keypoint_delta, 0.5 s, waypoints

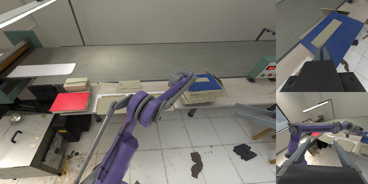R 346 338 231, -79 23 57, 61 41 68, 80. L 387 605 663, 47 71 52, 74 0 -67, 8. Camera 803, 0 73 68, 100 0 0

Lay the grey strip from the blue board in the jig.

R500500500 L489494528554498419505498519
